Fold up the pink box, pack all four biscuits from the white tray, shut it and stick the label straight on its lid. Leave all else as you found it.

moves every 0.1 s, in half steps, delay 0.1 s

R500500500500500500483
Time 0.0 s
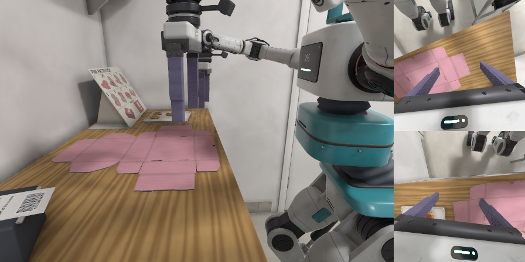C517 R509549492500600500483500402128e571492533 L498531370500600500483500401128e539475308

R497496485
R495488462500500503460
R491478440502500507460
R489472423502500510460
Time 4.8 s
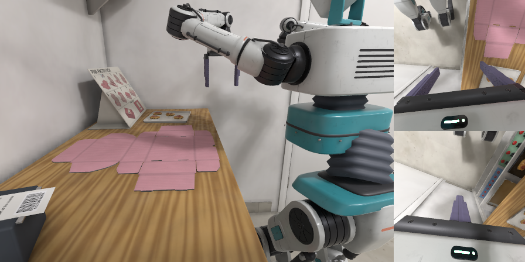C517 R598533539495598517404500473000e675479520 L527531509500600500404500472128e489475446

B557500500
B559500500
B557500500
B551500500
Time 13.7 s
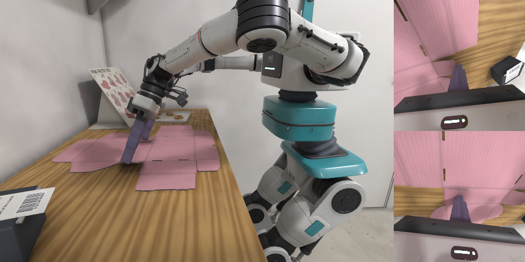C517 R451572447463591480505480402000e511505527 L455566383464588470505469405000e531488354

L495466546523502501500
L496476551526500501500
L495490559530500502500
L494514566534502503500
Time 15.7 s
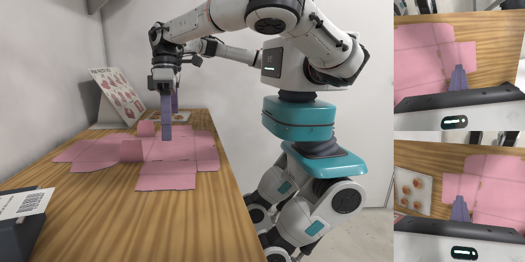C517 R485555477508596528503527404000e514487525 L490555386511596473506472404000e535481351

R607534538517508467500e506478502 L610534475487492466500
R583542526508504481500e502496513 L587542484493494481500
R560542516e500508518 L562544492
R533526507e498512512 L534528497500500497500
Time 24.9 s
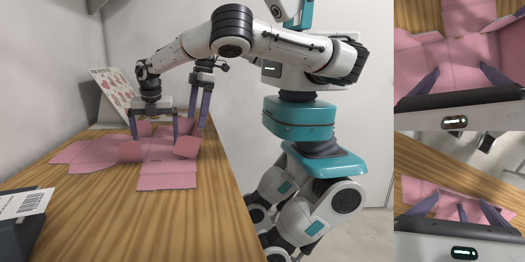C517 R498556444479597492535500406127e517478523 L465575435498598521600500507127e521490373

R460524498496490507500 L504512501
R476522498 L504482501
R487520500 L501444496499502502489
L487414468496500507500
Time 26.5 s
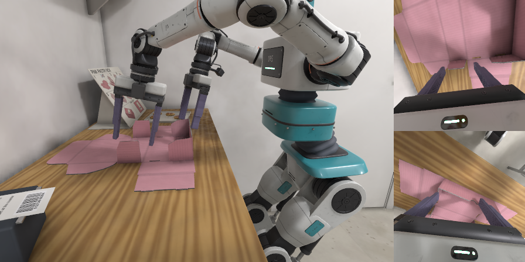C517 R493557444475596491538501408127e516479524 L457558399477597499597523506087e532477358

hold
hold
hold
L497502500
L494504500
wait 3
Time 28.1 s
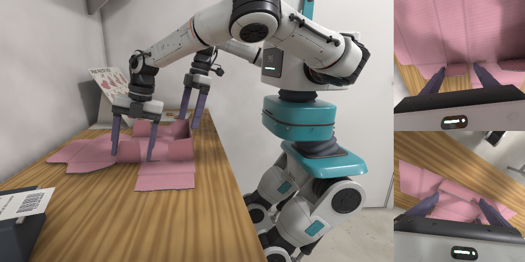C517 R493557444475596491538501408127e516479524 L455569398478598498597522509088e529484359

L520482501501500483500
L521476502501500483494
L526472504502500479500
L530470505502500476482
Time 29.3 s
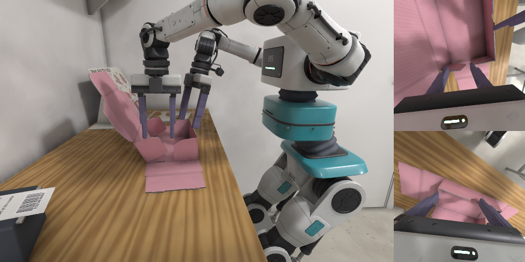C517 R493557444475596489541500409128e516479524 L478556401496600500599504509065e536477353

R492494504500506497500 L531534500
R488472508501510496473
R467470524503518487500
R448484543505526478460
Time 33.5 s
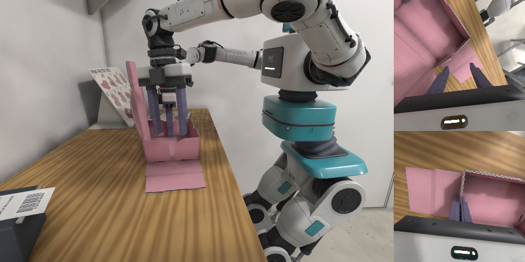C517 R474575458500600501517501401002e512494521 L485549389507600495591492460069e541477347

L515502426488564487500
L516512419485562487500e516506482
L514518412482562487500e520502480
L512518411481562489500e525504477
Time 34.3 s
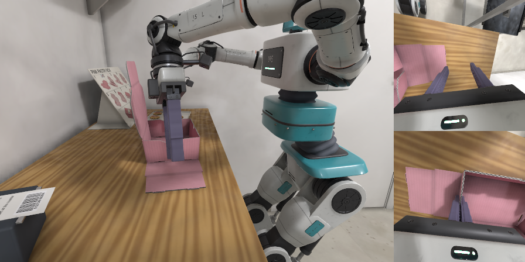C517 R474575458500600501517501401002e512494521 L492555353506593464519464409068e550482336

L498542496
L499516502
hold
hold
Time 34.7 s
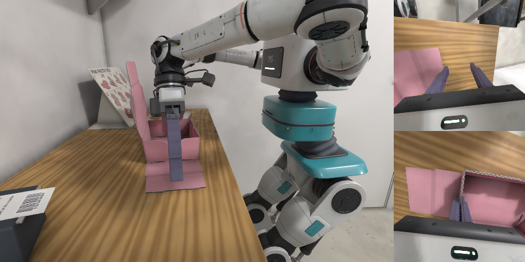C517 R474575458500600501517501401002e512494521 L493562352506593463515462409068e549485336

L497524500
L497546500e493510502
L499550502
L497540503
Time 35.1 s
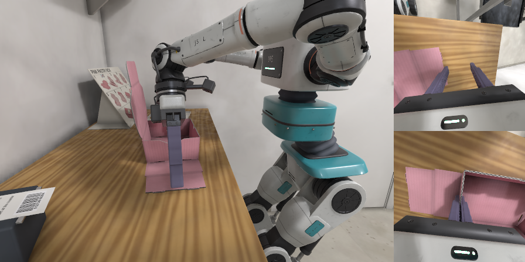C517 R474575458500600501517501401002e512494521 L492567352506593463515462409068e548486336

L496524507e494520498
L497506510502500501500e498516496
L497488513507500501500e506508492
L497468513512500502500e518496489
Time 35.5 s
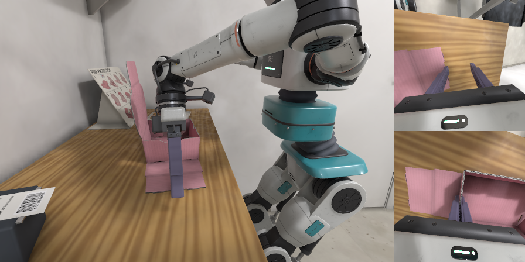C517 R474575458500600501517501401002e512494521 L492571353506593463516463409068e547489336

L494458516520500504500e526490485
L493458523526502504500
L493460530525502505500
L490464536523500504500
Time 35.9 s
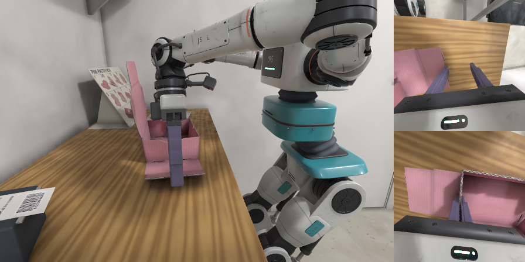C517 R474575458500600501517501401003e512494521 L492563356504597476516476404068e553488333

L489470543520500504500
L490478546519500503500
L488496548520500504500
L490516546520500504500
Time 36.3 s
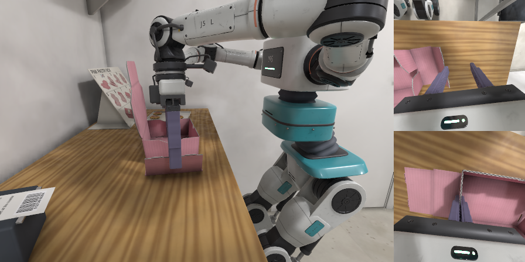C517 R474575458500600501517501401003e512494521 L490557365502599490517490402068e553487332

L492538538516500503500
L494562526510500501500
L497574510e492518501
L498564499
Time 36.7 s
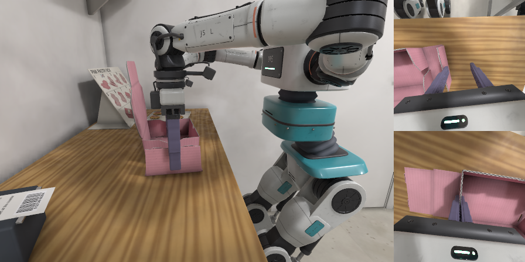C517 R474575458500600501517501401002e512494521 L489565371500600500517500402068e552491332

L500556497
L500546500
L499524507
L497508513503502500500
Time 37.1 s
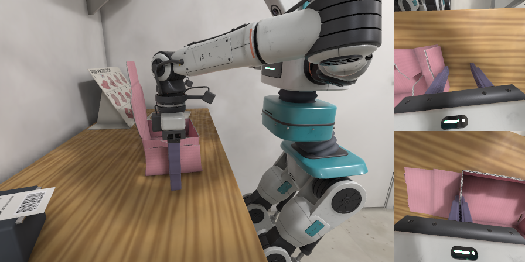C517 R474575458500600501517501401002e512494521 L489575371500600500518500402068e552494332

L497492516516502503500
L496480520532500506500
L494472526540500508500
L492470535539502507500
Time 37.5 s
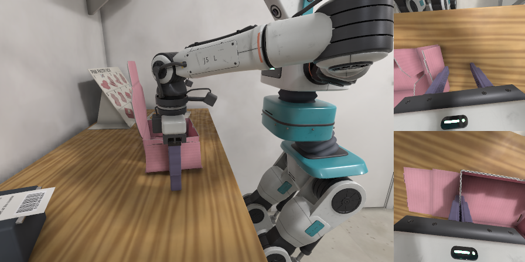C517 R474575459500600502517502401003e512494521 L489573373497599515518516403067e558497328

L491470545530502505500
L492468553519502503500
L491470560e478482513
L490478562
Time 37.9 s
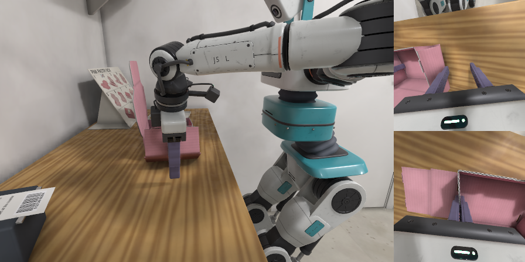C517 R474575459501600502517502401003e512494521 L488566379494594533516533407067e560498326

L493482549
L493472533498500499500
R502514501 L494454526
L493450530
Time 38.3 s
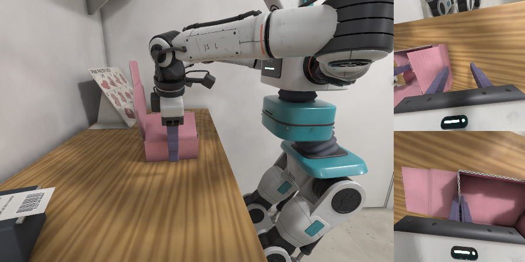C517 R474575459501600502517502401003e512494521 L486558390494594534516534407068e554493330

L491468542504500501500
L490494552507500501500
L491522548
L493538536503500500500
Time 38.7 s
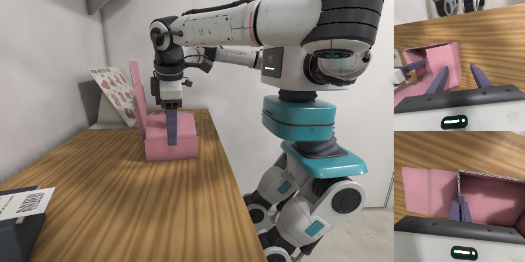C517 R474575459501600502517502401003e512494521 L484554400493593536516537408068e550492333

L496528520
L499512504e497496503
hold
hold
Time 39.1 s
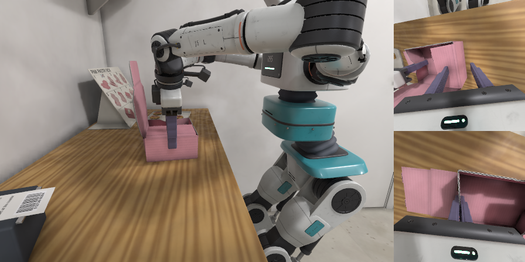C517 R474575459501600502517502401003e512494521 L484558404493593537516538409068e549492334

L497510519496502499500
L493518539493500499491
L493522536487500497500
L495526522478500495479
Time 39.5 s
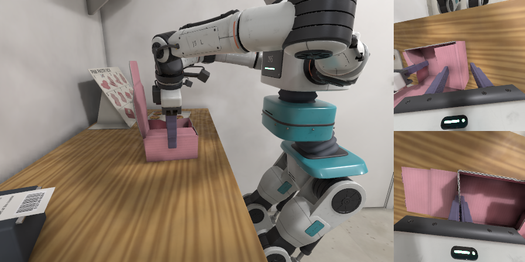C517 R474575459501600502517502401003e512494521 L483559408493593535516536408068e545491337

L498532506467500493500
L500536494461500493477
L499540492465500494500e459482554
L500546497475500495490e467492545
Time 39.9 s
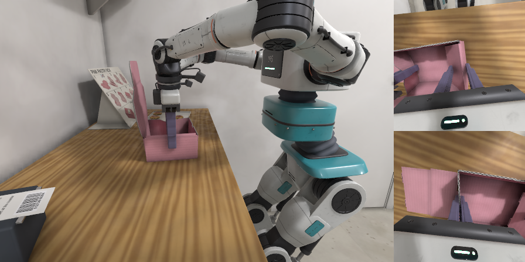C517 R474575459501600502517502401003e512494521 L483566409498600509517509402038e534486351

L500538494487500497490
L501528498496502499483
L501514496500500500500
L500510500503500500492
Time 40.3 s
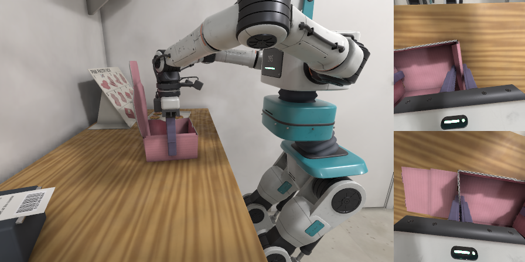C517 R474575459500600502517502401003e512494521 L483571407500600499517499402017e532486353

L500510497501500498492
L500508497500500500494
L501508498500500500495
hold
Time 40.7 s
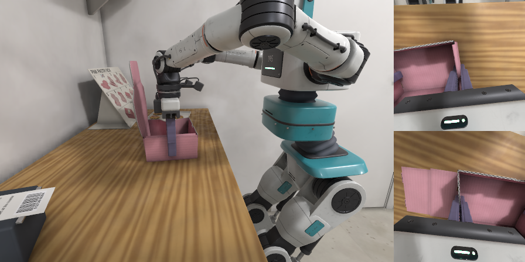C517 R474575459500600502517502401003e512494521 L483572406500600500517500402009e532487352

hold
hold
hold
hold
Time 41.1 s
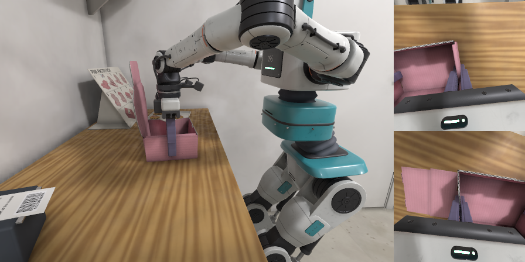C517 R474575459500600502517502401003e512494521 L483572406500600500517500402008e532487352

R501514498506500502527 L500508500500500500507
hold
hold
hold
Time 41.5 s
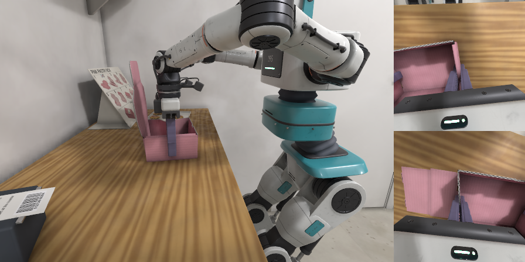C517 R473575461500600503516503401022e512494521 L483572406500600500517500402008e532487352

hold
hold
R505508488
R505476488
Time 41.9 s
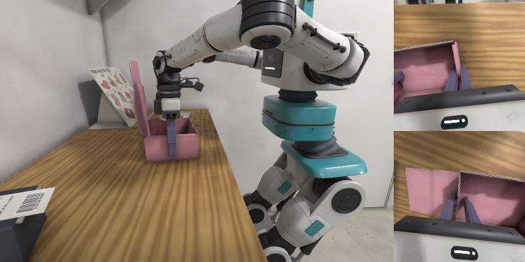C517 R473575461499600505516505401029e512493520 L483572406500600499517500402009e533487352

R503436490
R498400499
R502392494497498503497
R513412466488488514500
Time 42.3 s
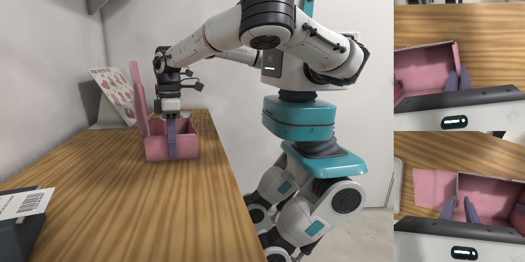C517 R474562459499600504517504402030e513488520 L483572406500600499517500402009e533487352

R523442438478476526500e515460529 L498506499498500499500
R530472421470468532500e513474537 L500506497496500499500
R535490409466464537497 L500506497494500498500
R537494403465462538500 L500506497491500498500
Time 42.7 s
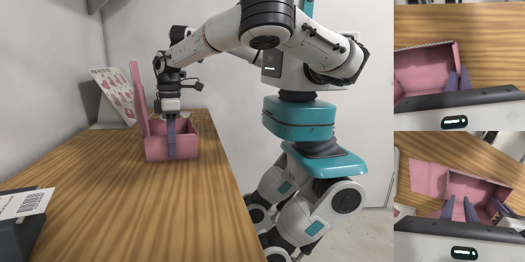C517 R479548445479597485536493407024e517479527 L483572406500600499517499402009e532487352

R540494403464462540497 L501506496490500497500
R542494404462462539500 L502506494488500498500
R543494406463462537497 L502506494487500497500
R542492413467464535500 L501506493487500497507
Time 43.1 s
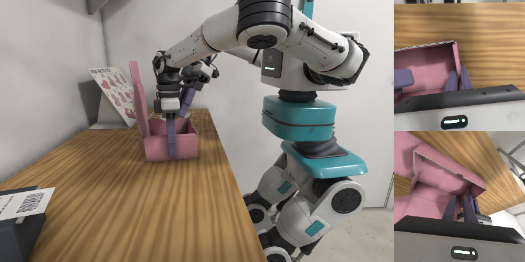C517 R487547426462581456561486422021e516480530 L483572406500600497517497402010e532486353

R538498424471468531497 L501506493487500497500
R525520448479478522500
R515538470487488512497
R506542487
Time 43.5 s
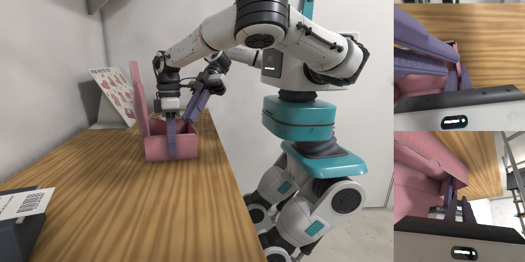C517 R496548409459560431581489442012e513494528 L483572405501600495517495402011e531486355

R500536497499498502497 L502506494490500497507
R497520500500500500500
R499506502500500500497 L502506494
R499506502
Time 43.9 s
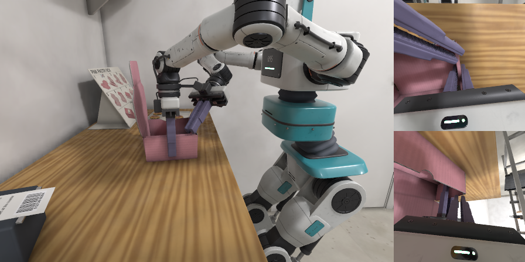C517 R496554408459558429582489444008e512498528 L483572405501600493517493402012e530486355

R497508503501502498507
hold
hold
R496512505 L502508494494500498508
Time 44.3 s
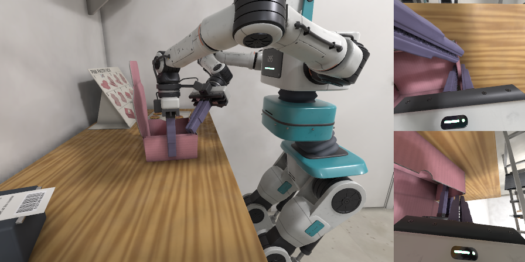C517 R497554408459557429582489444005e512498528 L483572405501600493517493402012e530486355

R496520507 L502510494
R495526509 L502512494
R495532509 L502516494
R495538512 L502518494494500498500
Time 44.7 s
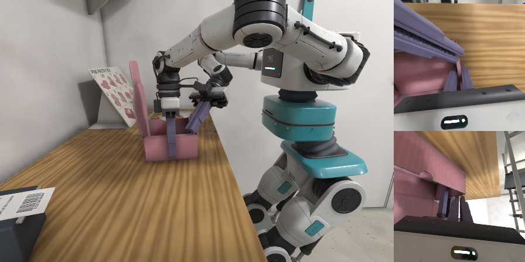C517 R497554408459555428582489444005e512500529 L483572405501600492517492402013e530486356

R495544512 L502518494494500498508
R495544512
hold
L501514496497500497508
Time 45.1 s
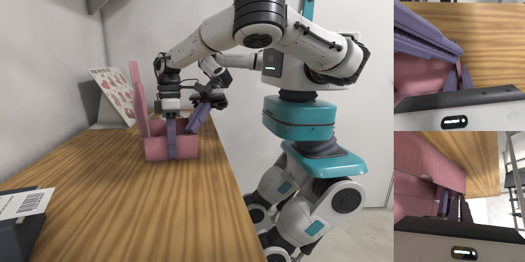C517 R496554409458553427582489444005e512502531 L483573405500600492517492402014e530486356

hold
hold
hold
R500510503 L501512496500500497490
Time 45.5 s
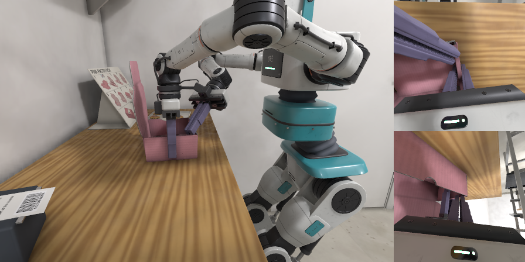C517 R496555410458554427582488444005e512502531 L483573405500600491517492402014e530486356

R498484509510500495504 L501512498503500497500
R489458525512506492500 L501510498504500498500
R481442547515514489515 L501508498504500501500
R468466581524524481500e527406523 L501506498502500501494
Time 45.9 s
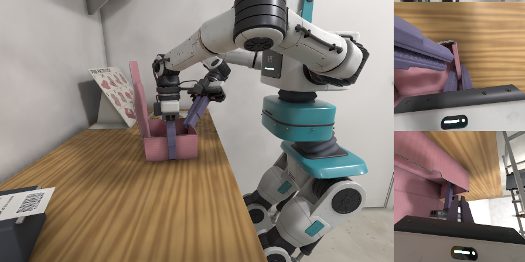C517 R494548415458562434578488439020e514490533 L483574406500600498517498402009e531488353

R457494610533534473511e531420526 L501506496496500499495
R451504626537540469500e528442526
R454506629538540467512
R455504630538542467500
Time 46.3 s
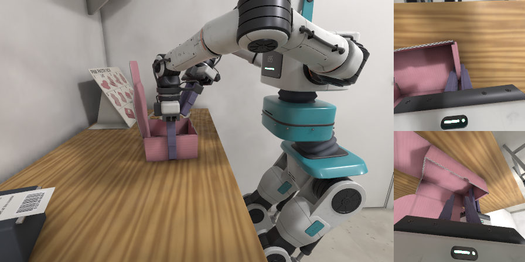C517 R484547441460584465555492417043e520476538 L483574406500600499517499402009e532488353

R457504631538542467511
R459502633538540467500
R459502633538540467508
R461506632536534473500e497494485
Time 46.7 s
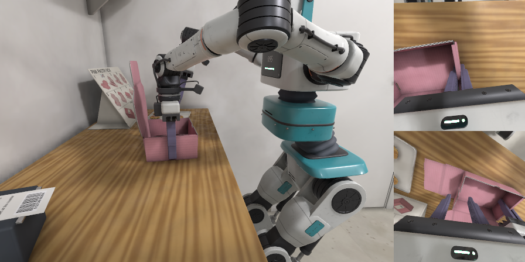C517 R475547470478597500527506404061e521474538 L483574406500600499517499402009e532488352

R463514631535526480504
R465518631534516487500
R465526628532508490500
R469532618529504493500
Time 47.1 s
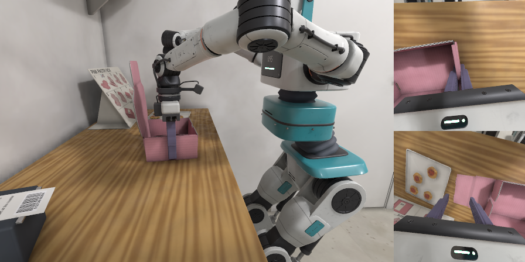C517 R468550498491596525517526405065e521476539 L483574406500600499517499402009e532488353

R474536599525502495500
R484548560515502497500
R493556523507502501503
R499540504
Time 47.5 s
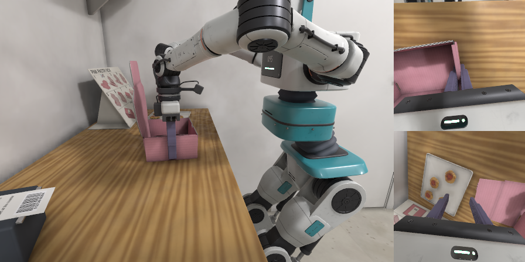C517 R465559512494593536516537408065e519480540 L483574406500600499517499402009e532488352

hold
hold
hold
hold
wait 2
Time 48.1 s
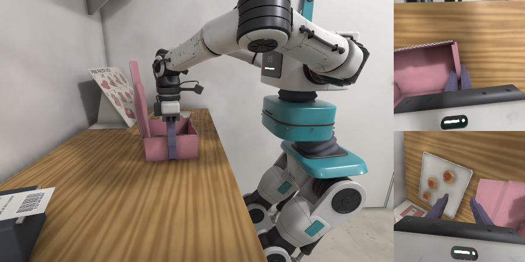C517 R465562512494593537516538409068e519482540 L483574406500600499517499402009e532488353

hold
R502500501e503492500
hold
R500500500
hold
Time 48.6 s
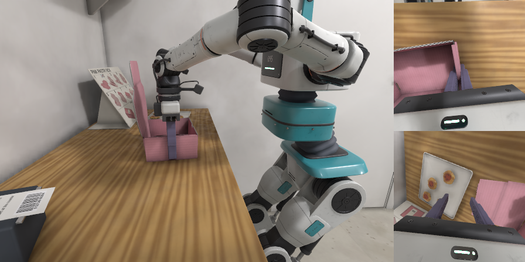C517 R465562512494593537515538409068e519481540 L483574406500600499517499402009e532488353

hold
R497524500
R497546500
R498548499
R500538497500498500500
